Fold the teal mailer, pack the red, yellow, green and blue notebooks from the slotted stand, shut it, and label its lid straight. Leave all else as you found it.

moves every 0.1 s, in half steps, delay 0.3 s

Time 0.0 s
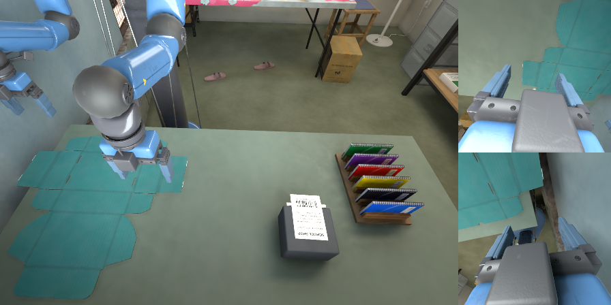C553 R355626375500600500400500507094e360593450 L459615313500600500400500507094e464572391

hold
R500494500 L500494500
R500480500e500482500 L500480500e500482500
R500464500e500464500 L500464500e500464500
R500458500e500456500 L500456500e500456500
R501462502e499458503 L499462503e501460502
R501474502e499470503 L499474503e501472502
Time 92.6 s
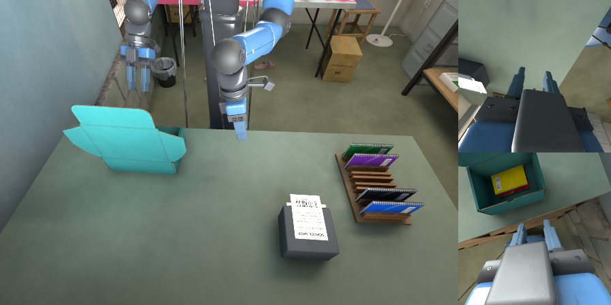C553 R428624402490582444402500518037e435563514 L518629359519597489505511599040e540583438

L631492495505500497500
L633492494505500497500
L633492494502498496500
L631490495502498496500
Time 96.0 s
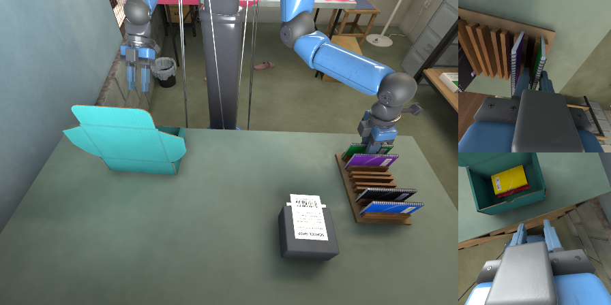C553 R428624402490582444402500518037e435563514 L613641354520598500500500600024e554580419

L498500501
hold
hold
L500500500500500500484
hold
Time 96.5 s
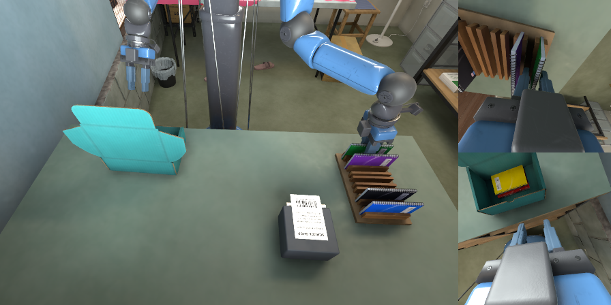C553 R428624402490582444402500518037e435563514 L612641354520598500500500600024e553580419

hold
hold
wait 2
L500494500
L500470500500498500496
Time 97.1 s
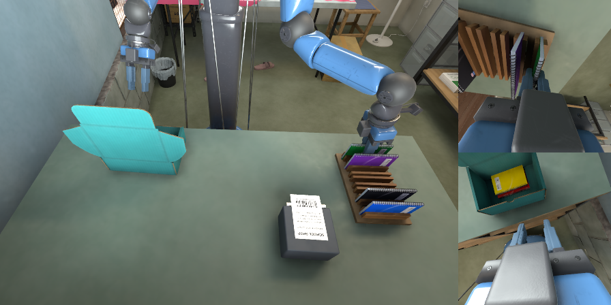C553 R428624402490582444402500518037e435563514 L612641354520598500501500600012e553580419

L500442500
L500418500
L491406501500500500500
L453418502496502500500
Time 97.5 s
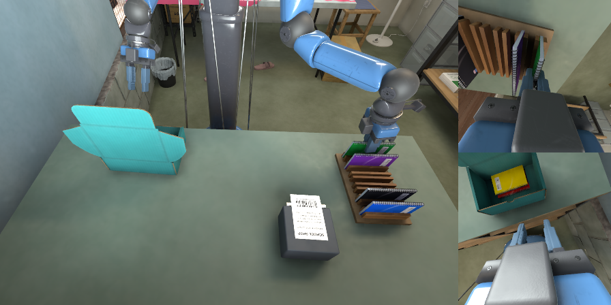C553 R428624402490582444402500518037e435563514 L612637354520598500500500600012e553580419

L412440505492502502500
L387466505490502503500
L373486505490502503500
L369496505490500503500
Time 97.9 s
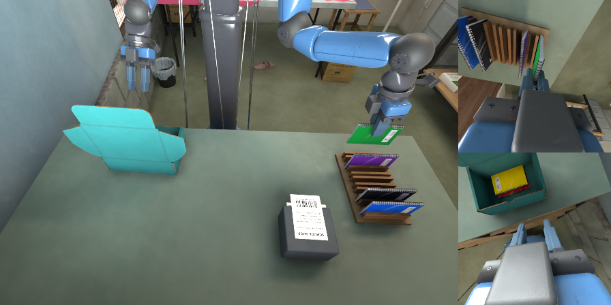C553 R428624402489582444402500518037e435563514 L606619355521598497501503600012e552581420

L370498507490500503500
L371500506490502503500
L371500506490502503500
L370502507491502505500
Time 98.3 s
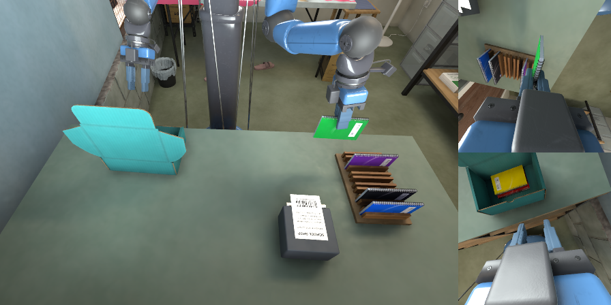C553 R427624402490582444402500518037e435563514 L578615356519598490501510599012e542583432

L372504507493502504500
L372504507495502503500
L370504507495502503500
L369506505495500503500
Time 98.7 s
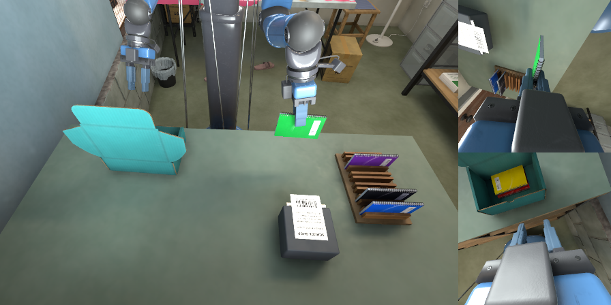C553 R428624402489582444402500518037e435563514 L550615357518597483502517598012e540583443

L370506507497500502500
L370506507498502504500
L370508507498502504500
L370508507497502502500
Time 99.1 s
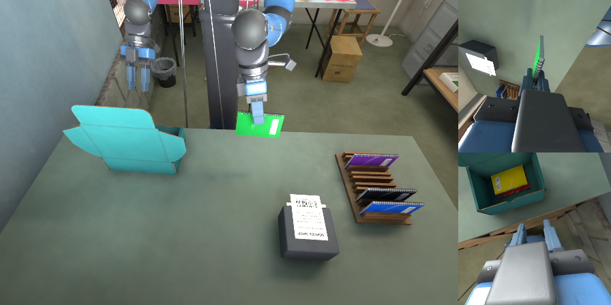C553 R428624402489582444402500518037e435563514 L522616359517596478502521598012e542583442

L370508507497502502500
L370508504497500502500
L369510502494500501500
L370510499494502501500
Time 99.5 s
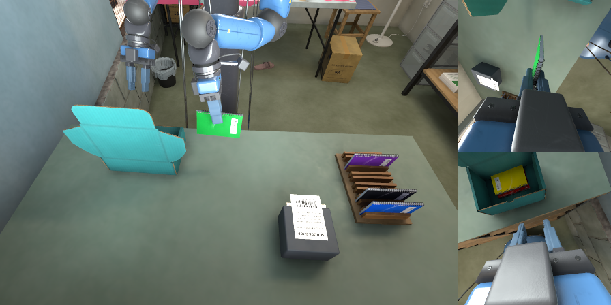C553 R428624402489582444402500518037e435563514 L493617360516596476503524597012e536583433

L370510495494502501500
L372514487488502500500
L380518480485502497500
L398518476485502497500
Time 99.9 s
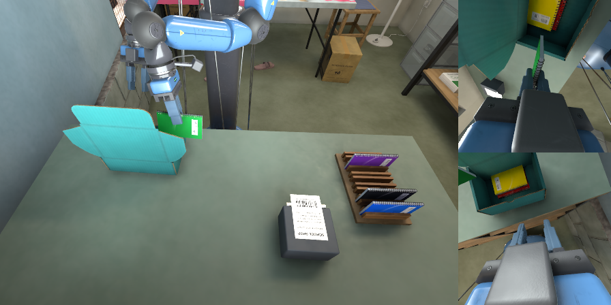C553 R428624402489582444402500518037e435563514 L465619360516594471503528596012e522580424

L424514477486502499500
L460508486
L488502495497502499500
hold
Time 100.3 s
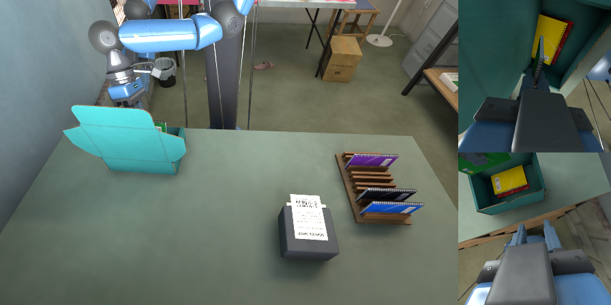C553 R427624402490582444402500518037e435563514 L441622355518590461505538592012e502572417

hold
L500528496496500500500
L498556489491500501500
L497564488489500502500
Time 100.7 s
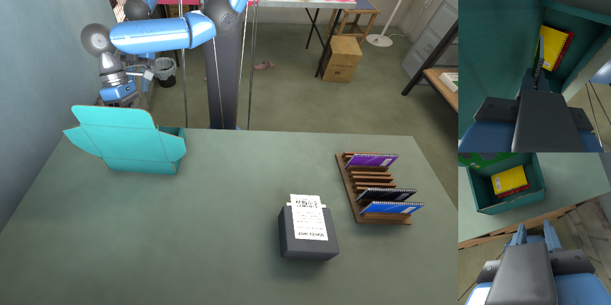C553 R428624402490582444402500518037e435563514 L438623354518589459506541591012e498570415

L497562488489500502500
L500550488491500501500
L500536493494500501500
L501518497
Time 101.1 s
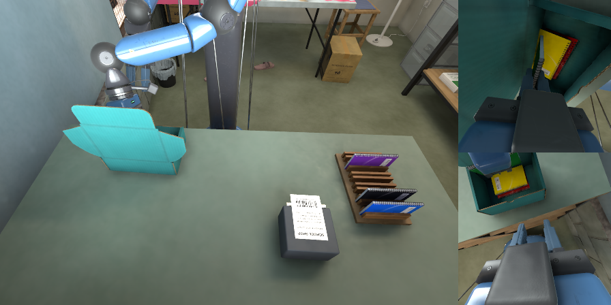C553 R428624402490582444402500518037e435563514 L438635352518587454506546588012e497569415

hold
hold
L500500500500500500528
hold
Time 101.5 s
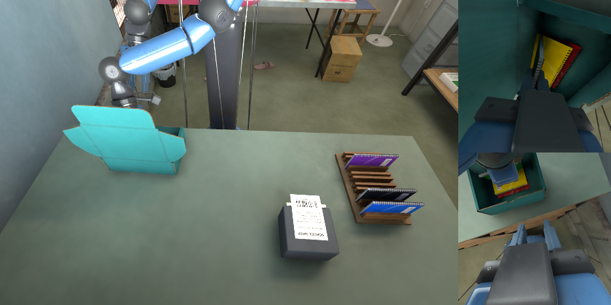C553 R428624402490582444402500518037e435563514 L438641351518585450505550587012e495568415

hold
hold
hold
hold
L501502502503500501500
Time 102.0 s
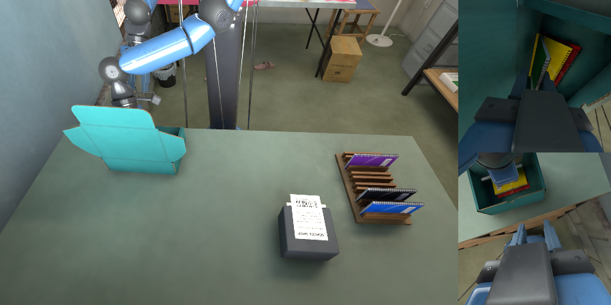C553 R428624402490582444402500518037e435563514 L438641351518585450505550587038e495568415

L501512518516500500500
L503522537531500498500
L502522547540500497500
L502512547538500498500
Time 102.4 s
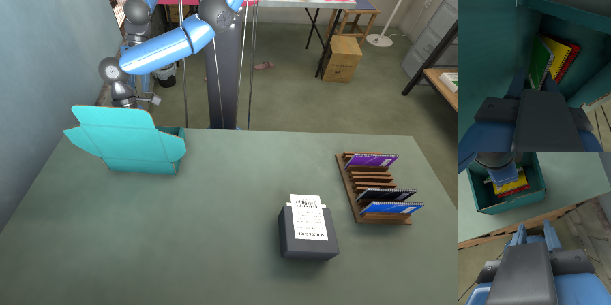C553 R428624402490582444402500518037e435563514 L438642351518586452505547588040e495568414

L506466534524500498500
L513418518
L553426504502500499500
L605458490
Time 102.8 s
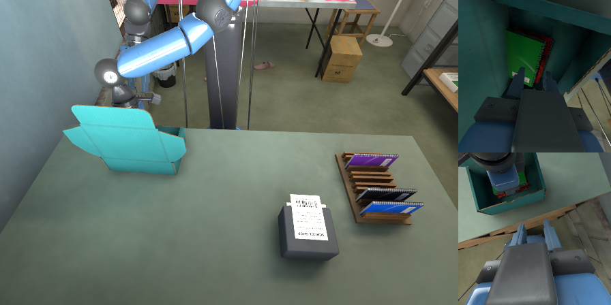C553 R428624402490582444402500518037e435563514 L438645361520595477506522597040e494566412

L632478481502498499500
L636484476501498497500
L634488473501498497500
L632488469502498496500
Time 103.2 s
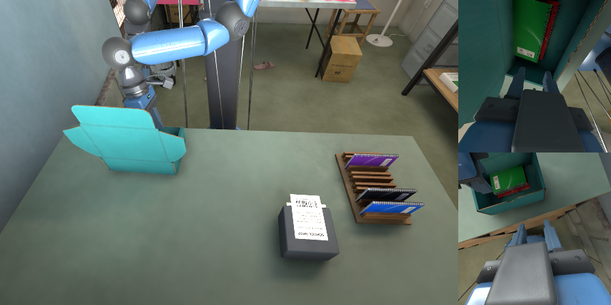C553 R427624402490582444402500518037e435563514 L453632361519596479506520598040e506574416

L631490467503498494500
L629492464501498495500
L632492460502498496500
L630492457504498495500
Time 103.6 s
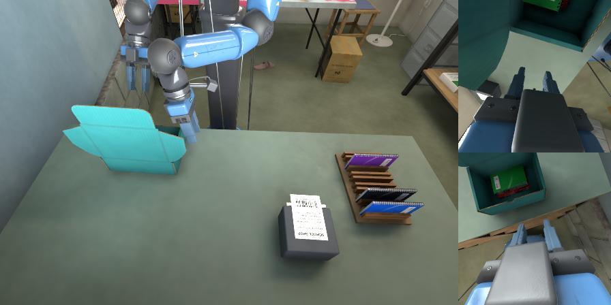C553 R428624402490582444402500518037e435563514 L483629354521596482505518598040e524580422

L629494455503498494500
L630496452503498494500
L629494450505498493500
L627494452506498494500
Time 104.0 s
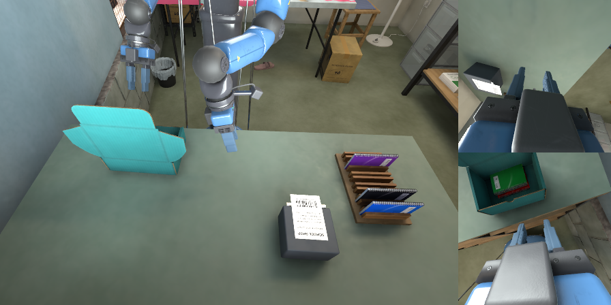C553 R428624402490582444402500518037e435563514 L511627346523596485505514599040e533582425

L627494452504498495500
L629494450503498494500
L629494450505498493500
L630494452506498494500
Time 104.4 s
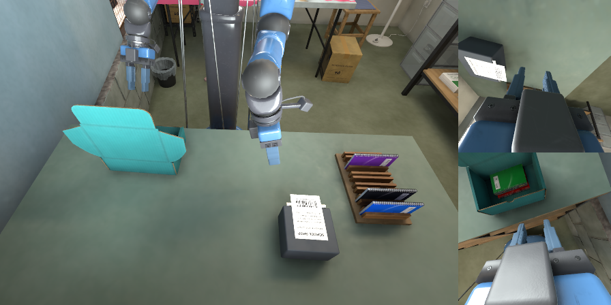C553 R428624402490582444402500518037e435563514 L539626335526596490504510599040e536581420

L631494451504498495500
L630494452503498494500
L627492452503498494500
L630490452503498494500
